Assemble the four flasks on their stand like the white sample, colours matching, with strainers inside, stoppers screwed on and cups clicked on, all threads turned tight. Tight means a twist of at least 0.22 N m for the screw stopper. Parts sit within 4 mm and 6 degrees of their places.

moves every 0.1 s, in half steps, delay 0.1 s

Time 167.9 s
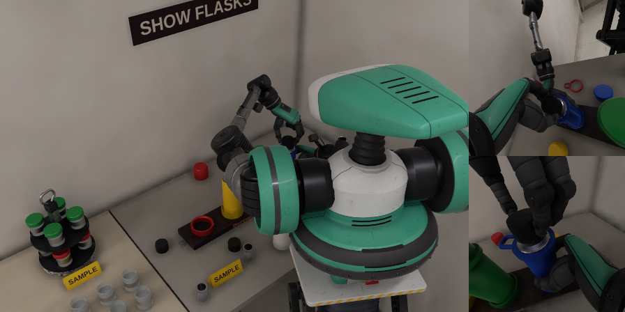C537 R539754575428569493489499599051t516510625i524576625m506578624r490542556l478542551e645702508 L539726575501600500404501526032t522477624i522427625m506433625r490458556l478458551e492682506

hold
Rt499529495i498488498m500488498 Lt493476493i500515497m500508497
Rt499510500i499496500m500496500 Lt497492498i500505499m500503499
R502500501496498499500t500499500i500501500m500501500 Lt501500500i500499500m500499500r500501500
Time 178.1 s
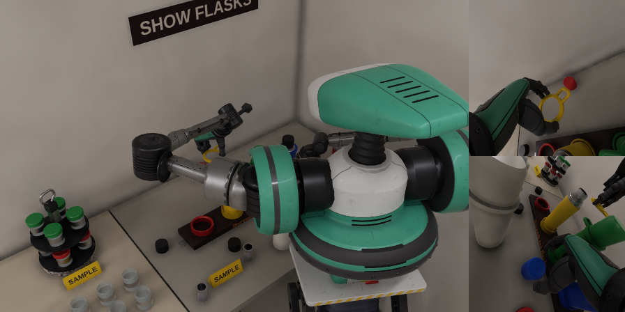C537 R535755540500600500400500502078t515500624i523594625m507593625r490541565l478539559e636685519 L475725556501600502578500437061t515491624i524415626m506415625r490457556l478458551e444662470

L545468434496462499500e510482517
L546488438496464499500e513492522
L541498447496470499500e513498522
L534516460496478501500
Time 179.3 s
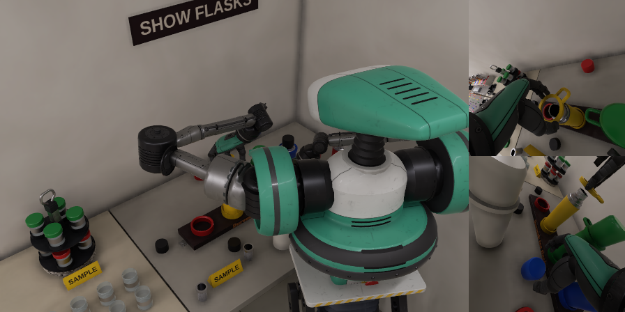C537 R535755540500600500400500502078t515500624i523594625m507593625r490541565l478539559e637685519 L489721536500600500596500472061t515491624i524415626m506415625r490457556l478458551e447660476

L504520501
L504526501501500502500
L502534501
L500538500
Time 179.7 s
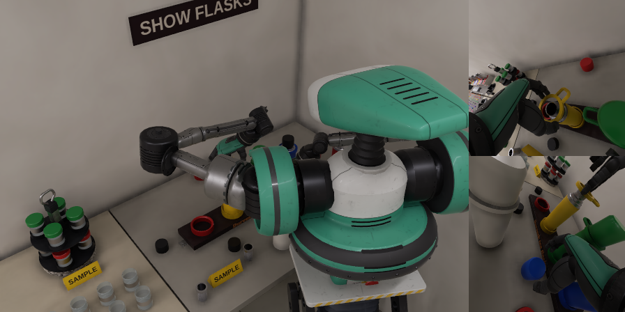C537 R535755540500600500400500502078t515500624i523594625m507593625r490541565l478539559e637685519 L489724536500600500596500472061t515491624i524415626m506415625r490457556l478458551e448662477

L501536498
L501528498
L500518500
L500510500
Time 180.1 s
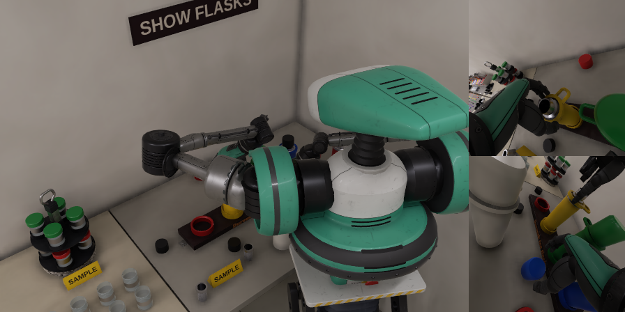C537 R535755540500600500400500502078t515500624i523594625m507593625r490541565l478539559e637685519 L489732536499600500596501472061t515491624i524415626m506415625r490457556l478458551e449665478

L500504500
hold
hold
R500508500502500501500 Lt500494500i500502500m500504500
R500516500t500503500i500497500m500498500 Lt500499500i500500501m500500501
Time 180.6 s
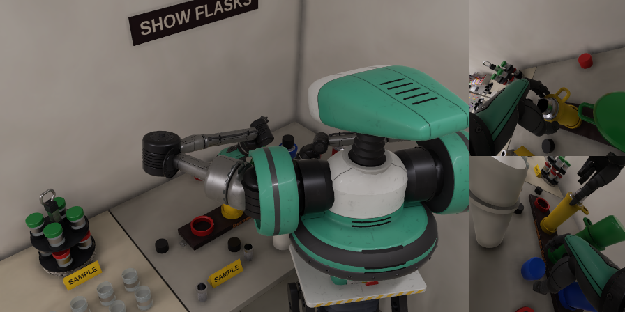C537 R535755540500600500400500502078t515500624i523594625m507593625r490541565l478539559e637685519 L489733536499600500596501472061t515491624i524414626m506415625r490457556l478458551e449665478

R500526500t500506501m500497501 Lt500501500i500499500m500499500
R499532502502500501500t500502500m500498500 Lt500502500i500498500m500498500
R501540502 L500502500t500502500i500498499m500498499
R500540500t500502500i500497500m500497500 Lt500503500i500497500m500497500
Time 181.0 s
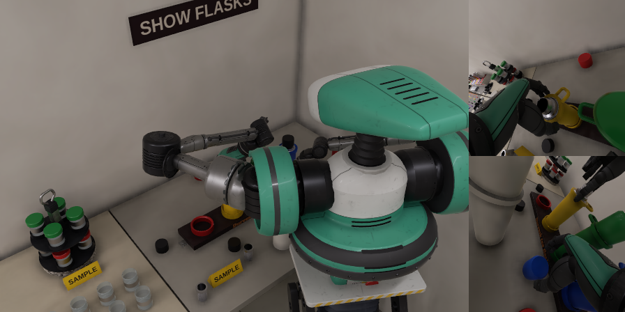C537 R535760540500600501400500502071t515504625i523591625m507591625r490541565l478539559e636687519 L489733536499600500596501472065t515493624i524413626m506413625r490457556l478458551e449665478

R501536498t500505500i500494500m500495500 Lt500509500i500492500m500492500r500500503l501502502
R501526498t500506500 Lt500510500i500491500m500491500r500501504l501502503
R500516500t500505500i500494500m500495500 Lm500493500r500502507l501502505
R500508500t500505500i500495500m500495500 Ll500501504
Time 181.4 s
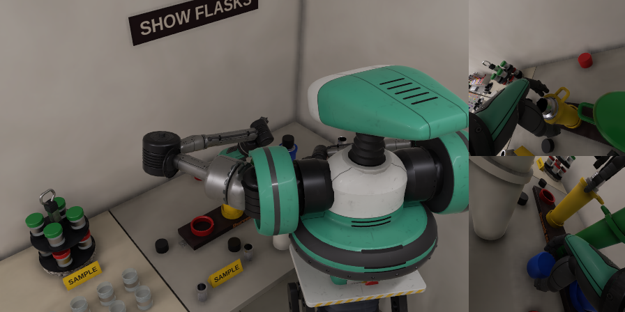C537 R535768540500600501400500502063t515507624i523586625m507586625r490541565l478539559e635691518 L489733536499600500596501472080t515501624i524405626m506406625r490458558l478460553e449665478

R500504500t500505500i500495500m500495500 Lr500500504
Rt500504500i500495500m500495500 Lr500500502l500500502
Rt500504500i500495500m500495500 Lr500500502
Rt500501500i501500500m499500500 Ll501500502
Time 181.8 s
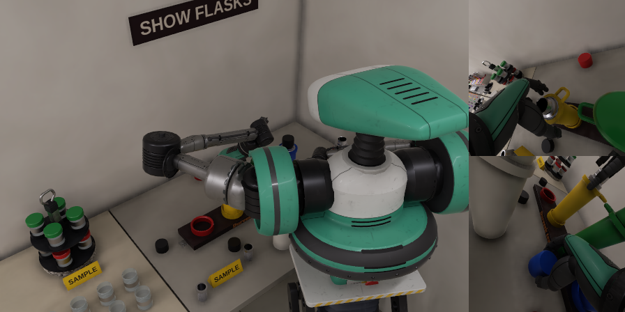C537 R535769540500600502400500502052t515512624i523579625m507580625r490541565l478539559e634692517 L489733536499600500596501472086t515504624i524403626m506403625r490459565l478461558e449665478

Rt501514499i500495500m500495499r500500499l501500499 L500496500r500500502
Rt502527495i499489498m500489497r500500497l501500497 L500484500
R500498500t503535491i498483497m500484495 L500468500l500500501
R500488500t502533492m499483496r500500497e501488504 L496448499
R500474500t502534491i498481497m499481495r500500497l500500498 L488438497
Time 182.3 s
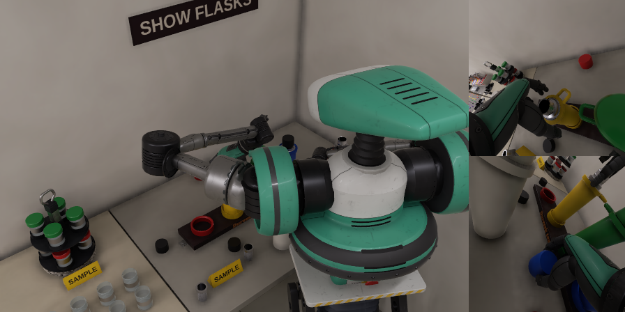C537 R535769540500600502400500502049t516515624i524579625m506580625r490540563l479540557e634691518 L489729536499600500596501472086t515504624i524403626m506403625r490459566l479461559e448663477

R500454500l501500498 L472442495
R501438498r500500497l501501498 L455456492t500501500i500499500m500499500e478480461
R498418499l500501498 L437470489499500498500
R500404500t502535490r500501497l500500498e514454510 L427484488
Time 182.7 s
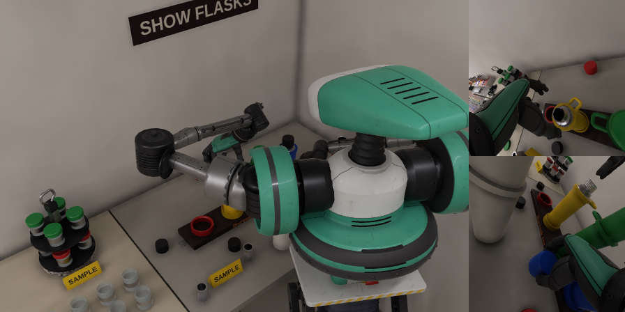C537 R535759540500600502400500502048t515515625i524578625m506579625r490540560l479540554e637686519 L482718535499600500596501472088t515505624i524402626m506402625r490459566l479461560e444660469

R500394500l500500498e514448510 L434494490
R500392500e512448508 L450500493
R499396502498500499500e509456506 L474502495
R500398508r499501499l500501499e505456505
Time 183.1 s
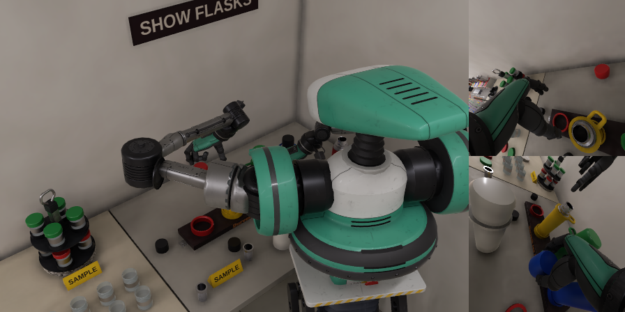C537 R535737540500600502400500502048t515515624i524578625m506579625r490541557l479540552e640675521 L470717533501600500596499472088t515505624i524402626m506402625r490459566l479461560e440660460

R504412522e498464506
R506420539e499468504
R506428560r500501499l500501499
R506432576
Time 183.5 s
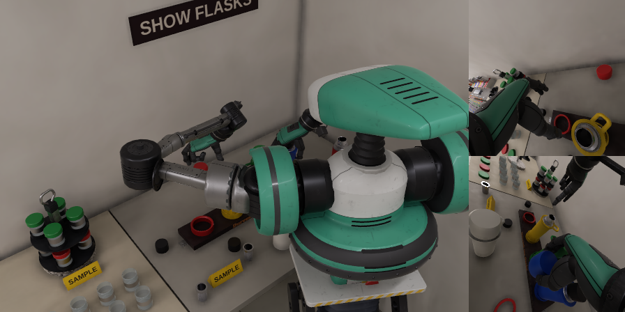C537 R536719546500600501400500502048t515515624i524578625m506579625r490542556l478541551e639668522 L470717533500600500596500472088t515505624i524402626m506402625r490459566l479461560e440660460

R505442586
R507456589
R508476585
R508494577e463496506
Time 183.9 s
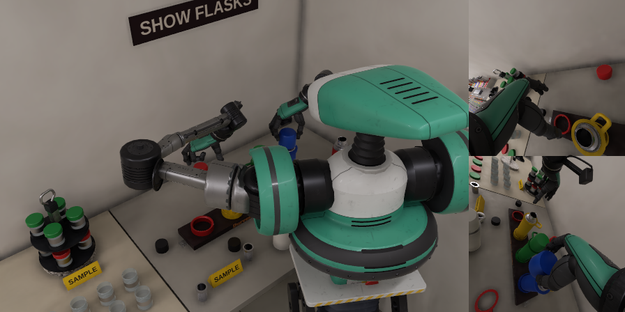C537 R537708561500600501400500502048t515515624i524578625m506579625r490543556l478542551e634666523 L470717533500600500596500472088t515505624i524402626m506402625r490459566l479461560e440660460

R507510558500500500500
R505516541
R503512519
R500504506
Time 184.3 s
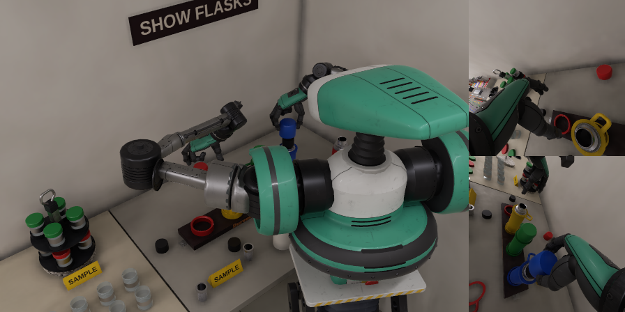C537 R538709574500600500400500502048t515515624i524578625m506579625r490543556l478542551e628667524 L470717533500600500596500472088t515505624i524402626m506402625r490459566l479461560e440660460

hold
hold
R503504497
R503508497501500502500
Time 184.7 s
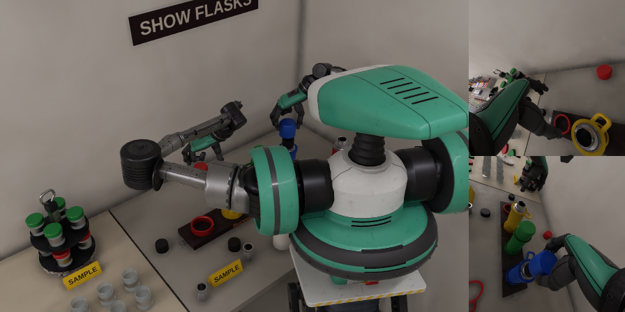C537 R538710575500600501400500502048t515515624i524578625m506579625r490543556l478542551e627667524 L470717533500600500596500472088t515505624i524402626m506402625r490459566l479461560e440660460

R505516495
R505522497501500502500
R502532499
R501538498
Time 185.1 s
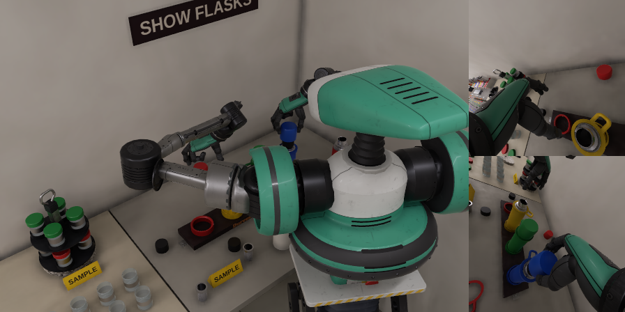C537 R539715574498600502400498502048t515515624i524578625m506579625r490543556l478542551e629670524 L470717533500600500596500472088t515505624i524402626m506402625r490459566l479461560e440660460

R500538500
R500532500m501483495
R500524500
R500516500
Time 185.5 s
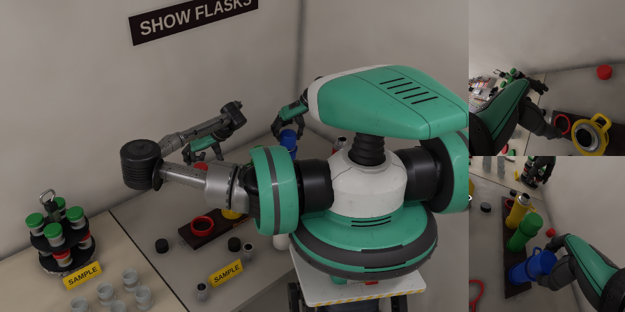C537 R539722574498600501400498502048t515515624i524578625m507579625r490543556l478542551e629674523 L470717533500600500596500472088t515505624i524402626m506402625r490459566l479461560e440660460

R500514500
R501514498
R501516498e500500500
R501520498
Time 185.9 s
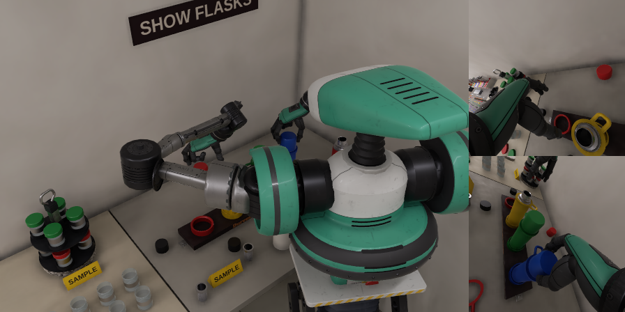C537 R539723574498600502400498502048t515515624i524578625m507579625r490543556l478542551e629675523 L470717533500600500596500472088t515505624i524402626m506402625r490459566l479461560e440660460

R500524500
R500528500
hold
R502524501
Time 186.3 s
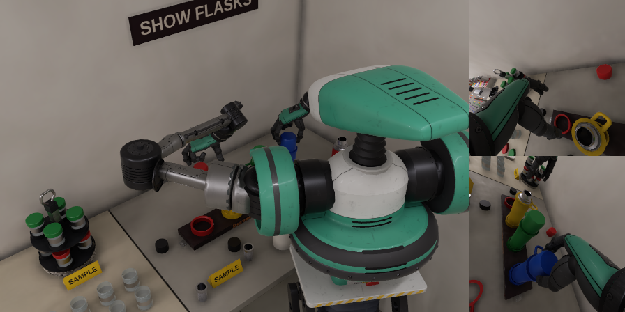C537 R539724574498600502400498502048t514514624i524577625m507579625r490543556l478542551e629674523 L470717533500600500596500472088t515505624i524402626m506402625r490459566l479461560e440660460

R502516501
R502508501
R500498500
R500488500
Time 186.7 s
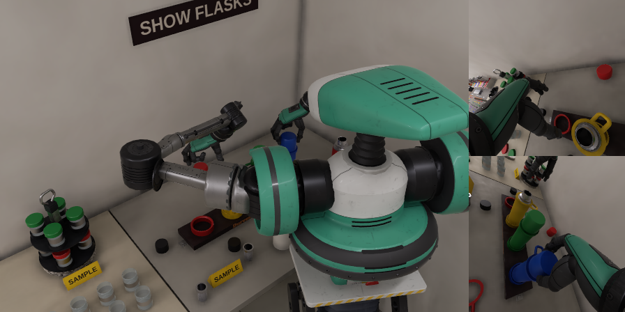C537 R539724574498600502400498502048t514514624i524577625m507579625r490543556l478542551e629674523 L470717533500600500596500472088t515505624i524402626m506402625r490459566l479461560e440660460

R501482498
R501478498499500502500
R501484498
hold
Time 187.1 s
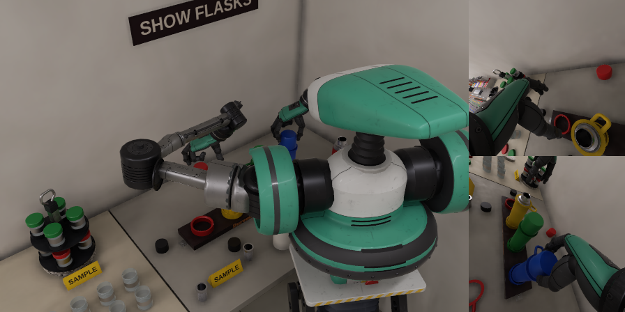C537 R539721574498600501400498502049t514514624i524577625m507579625r490543556l478542551e629673523 L470717533500600500596500472088t515505624i524402626m506402625r490459566l479461560e440660460

hold
hold
R500504500
R501508498
R501510498
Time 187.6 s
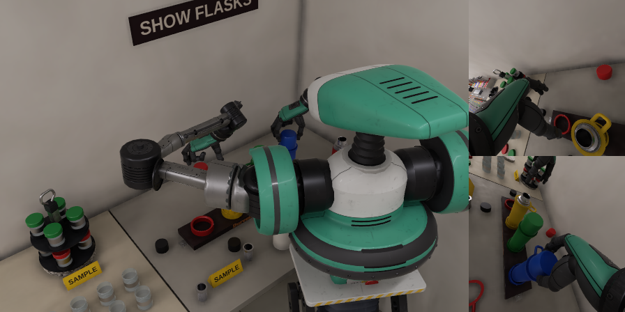C537 R539722574498600501400498502049t514514624i524577625m507579625r490543556l478542551e629673523 L470717533500600500596500472088t515505624i524402626m506402625r490459566l479461560e440660460

R500506500t503527495i498487498m499487497
R500504500t501509499i499496499m500495499
R500502500500502500500t500499500i500501500m500501500
Rt500499500i500501500
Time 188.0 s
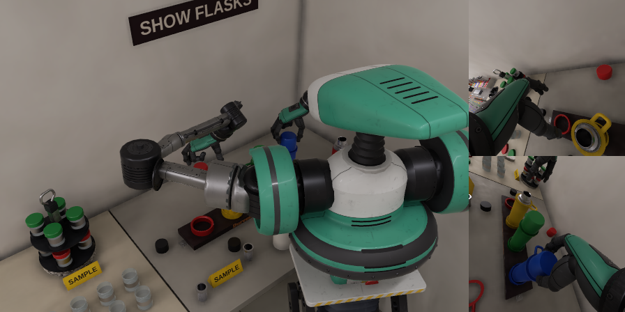C537 R539723574498600501400498502050t514513624i524578625m507579625r490543556l478542551e629674523 L470717533500600500596500472088t515505624i524402626m506402625r490459566l479461560e440660460

Rt500499500i500502500m500502500
Rt500499500i500502500m500502500
Rt500494500i500506500m500506500r500499502l500499501
Rt500491500i500510500m500511500r500497503
Rt501490500i500511500m500512500r500498506l501498505
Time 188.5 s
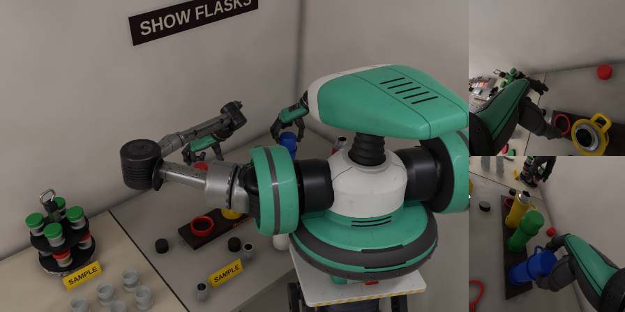C537 R539723574498600501400498503057t514510624i524582625m507583625r490542556l478542551e629674523 L470717533500600500596500472088t515505624i524402626m506402625r490459566l479461560e440660460

Rt501494500i500507500m500507500r500499504l501499503
Rm499501500r500500503l501499506
R501496498r500500502 Lt500495500i500503500m500504500
R501484498r500500502l500499504 L499500496500506500500t500490500i500509500m500510500
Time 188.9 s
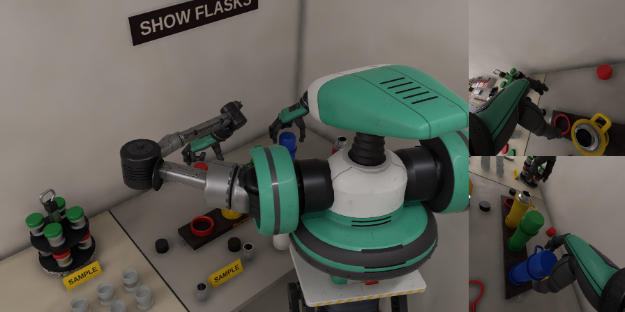C537 R539723574498600501400498503077t515501624i524592626m507594625r490540561l479540555e629674523 L470717533500600500596500472088t515505624i524402626m506402625r490459566l479461560e440660460

R500468500r500500502l500500502 L499502489500512500500t500488500i500511500m500512500
R500452500r500500502l500500501 L496504484500520500500t500488500i500511500m500512500
R499444498r500500502e501470504 L496504478500528500500t500498500i500499500m500501500
R499450498501500498500r500500502 L495506474501534498500t501488500i500504500m500505500r500500498l500500499
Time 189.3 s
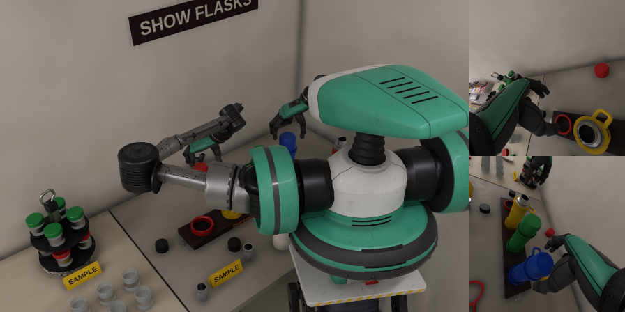C537 R539718574498600501400498503076t515501624i524592626m506593625r490540564l478539559e629672524 L469717532500600500593500464064t515493624i524413626m506414625r490459566l479461560e439660456

R500462500499500496500 L493506471501538498500t500498500m500503500r500501500l501500500
R500478500 L493506471500540500500t500497500i500503500
L493508471500540500500m500501500
L495508472500540500500t500489499i500504500m500505499r500500498l500499499
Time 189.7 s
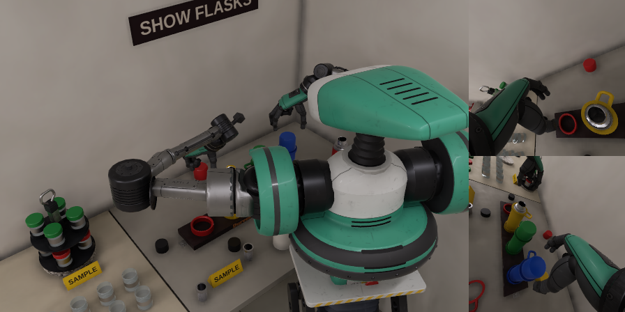C537 R539709574500600501400500503076t515501624i524592626m506593625r490540566l478539559e629667524 L468719525501600499578499438055t515487624i524416626m506418625r490460566l479461560e436664439

R500500500 L495506472500540500500t500501500i500503500m500501500r500499500l499500500
L495506472500540500500t500502500m500499500
L495508472500538500500r500500501l500500501
L497508474500538500500
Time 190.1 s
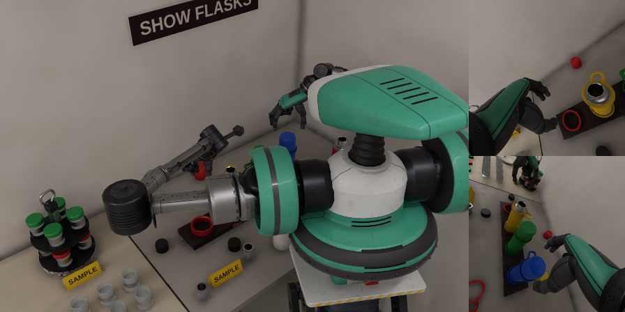C537 R539709574500600501400500503076t515501624i524592626m506593625r490540566l478539559e628667524 L467720520500600499560499420051t515485624i524419626m506420625r490460566l478461559e437665427

L497508474501540498500
L499508475501540498500
L499508475500540500500e521510439
L499508475500540500500
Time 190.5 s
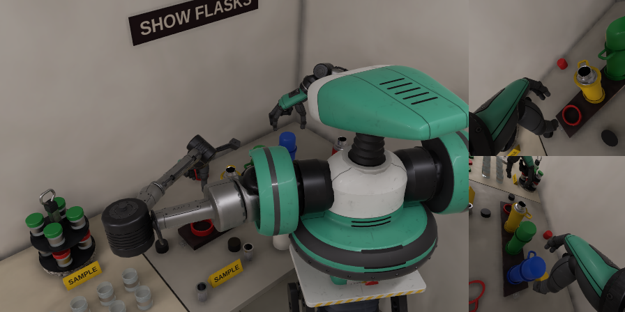C537 R539710574500600501400500503076t515501624i524592626m506593625r490540566l478539559e628667524 L466722515501600499536499407054t515487624i524419626m506418625r490460566l479461560e440666413

L499508475500540500500
L499510475500540500500
L502508478500540500500
L502508478500540500500
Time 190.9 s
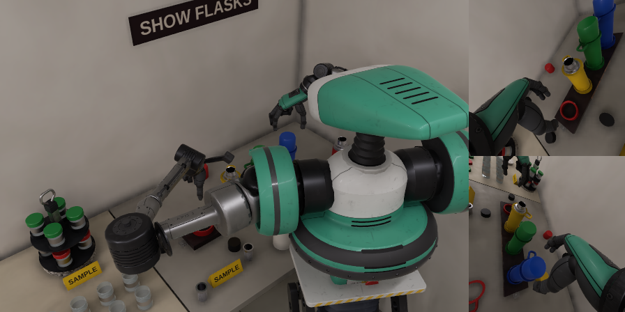C537 R539710574500600501400500503076t515501624i524592626m506593625r490540566l478539559e628667524 L466724509500600499507499400054t515487624i524419626m506418625r490460566l479461560e444667404

L504510478500540500500
L504510478500540500500e509504482
L506510479500540500500
L507510481501540498500
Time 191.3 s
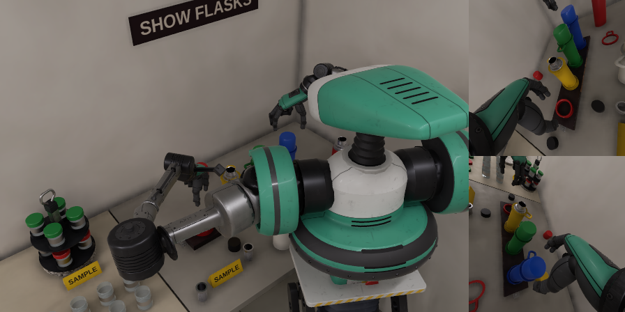C537 R539710574500600501400500503076t515501624i524592626m506593625r490540566l478539559e628667524 L467726504500600500476500403054t515487624i524419626m506418625r490460566l479461560e447666399

L505512481500540500500
L507512481500542500500
L509512482500542500500
L511510482498540499500
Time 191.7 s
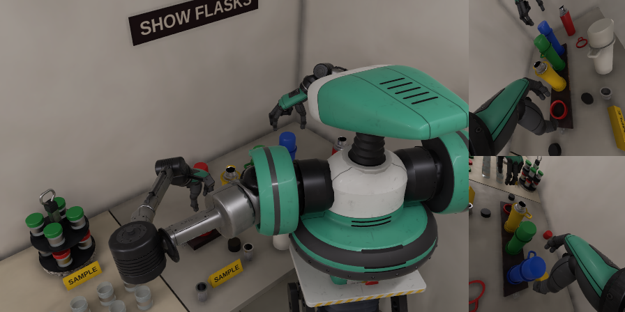C537 R539710574500600501400500503076t515501624i524592626m506593625r490540566l478539559e628667524 L468728501500600500452500412054t515487624i524419626m506418625r490460566l479461560e447666398

L511510484500540500500
L512512485500540500500e494512515
L514514485500540500500
L514512485500540500500
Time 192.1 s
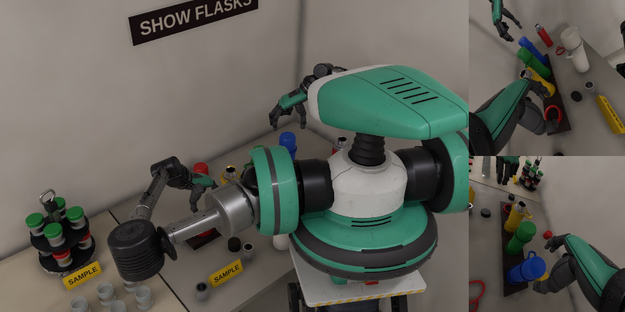C537 R539709574500600501400500503076t515501624i524592626m506593625r490540566l478539559e628667524 L471731497500600500427500432054t515487624i524419626m506418625r490460566l479461560e446668402

L516512488500540500500
L516512488500540500500
L518514488498540499500
L518514488498540499500
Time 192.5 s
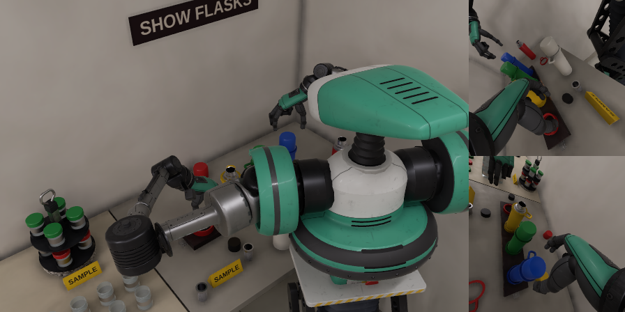C537 R539710574500600501400500503076t515501624i524592626m506593625r490540566l478539559e628667524 L473733495500600500412500453054t515487624i524419626m506418625r490460566l479461560e444668405

L520514489500540500500
L519514491500538500500
L521514491500538500500
L523514492500540500500
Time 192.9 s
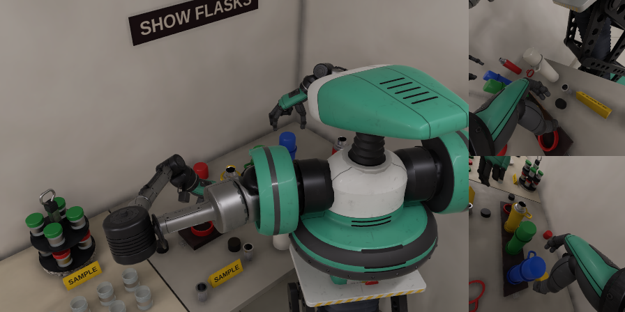C537 R539710574500600501400500503076t515501624i524592626m506593625r490540566l478539559e628667524 L477736492500600499402500480054t515487624i524419626m506418625r490460566l479461560e441667412

L523516492500540500500
L523516492500540500500
L525514492500540500500
L525514492500540500500
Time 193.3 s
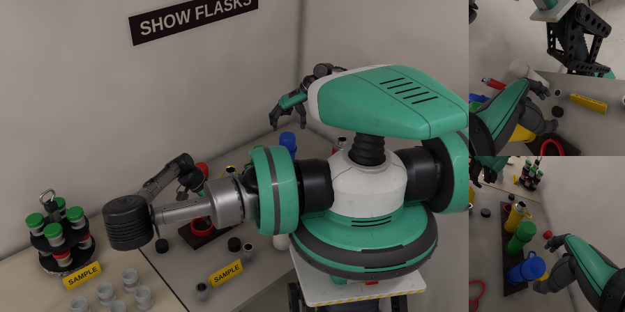C537 R539710574500600501400500503076t515501624i524592626m506593625r490540566l478539559e628667524 L483740490500600499401500512054t515487624i524419626m506418625r490460566l479461560e438666422

L526516495500538500500
L526516495500538500500
L524514496500534500500
L513508497500522500500
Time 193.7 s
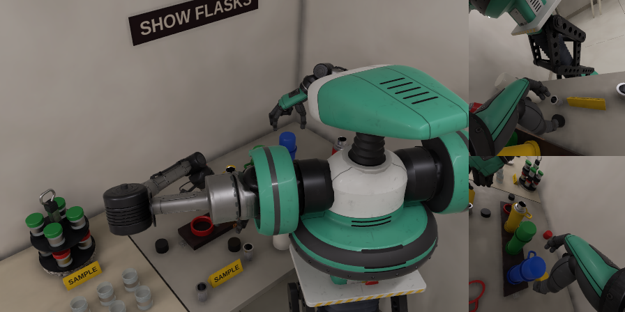C537 R539710574500600501400500503076t515501624i524592626m506593625r490540566l478539559e628667524 L488743489500600500407500536054t515487624i524419626m506418625r490460566l479461560e437666430

hold
L501498498
hold
L504500499500504500500
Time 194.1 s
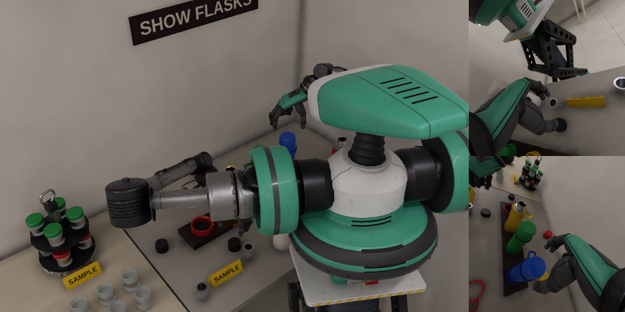C537 R539710574500600501400500503076t515501624i524592626m506593625r490540566l478539559e628667524 L489744489500600499411500545054t515487624i524419626m506418625r490460566l479461560e437666434

L513508499500518500500
L523514498500532500500
L528516495500540500500
L530516496500540500500
